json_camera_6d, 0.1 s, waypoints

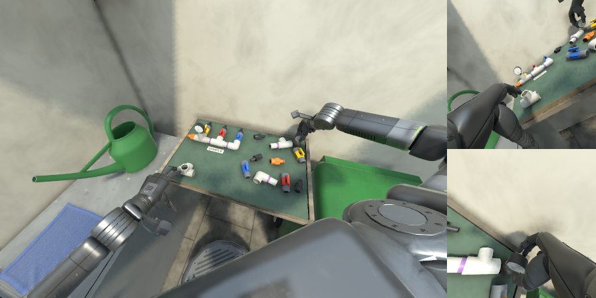R 376 -65 725, 0 64 76, 30 -73 62, 41, tips 15 19 124, 24 75 125, 6 75 125, -10 41 66, -21 39 60. L -190 140 553, 10 28 96, -22 94 -25, 96, tips 15 12 123, 23 -106 124, 6 -106 125, -10 -40 66, -22 -39 60. Base. Head -20 49. Camera 599, 0 -65 -76
{"right": {"position": [0.376, -0.065, 0.725], "rotation": [-0.955, -0.225, 0.191, 0.295, -0.731, 0.615], "gripper": 0.041, "thumb": [0.015, 0.019, 0.124], "index": [0.024, 0.075, 0.125], "middle": [0.006, 0.075, 0.125], "ring": [-0.010, 0.041, 0.066], "little": [-0.021, 0.039, 0.060]}, "left": {"position": [-0.190, 0.140, 0.553], "rotation": [0.971, 0.181, -0.155, -0.216, 0.944, -0.249], "gripper": 0.096, "thumb": [0.015, 0.012, 0.123], "index": [0.023, -0.106, 0.124], "middle": [0.006, -0.106, 0.125], "ring": [-0.010, -0.040, 0.066], "little": [-0.022, -0.039, 0.060]}, "base": [0.000, 0.000, 0.000], "head": [-0.357, 0.863]}

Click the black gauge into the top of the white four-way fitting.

{"right": {"position": [0.376, -0.065, 0.725], "rotation": [-0.953, -0.229, 0.200, 0.304, -0.724, 0.620], "gripper": 0.042, "thumb": [0.015, 0.018, 0.124], "index": [0.024, 0.075, 0.125], "middle": [0.006, 0.075, 0.125], "ring": [-0.010, 0.041, 0.066], "little": [-0.021, 0.039, 0.060]}, "left": {"position": [-0.189, 0.140, 0.553], "rotation": [0.971, 0.181, -0.155, -0.216, 0.944, -0.249], "gripper": 0.096, "thumb": [0.015, 0.012, 0.123], "index": [0.023, -0.106, 0.124], "middle": [0.005, -0.106, 0.125], "ring": [-0.010, -0.041, 0.067], "little": [-0.021, -0.040, 0.060]}, "base": [0.000, 0.000, 0.000], "head": [-0.354, 0.861]}
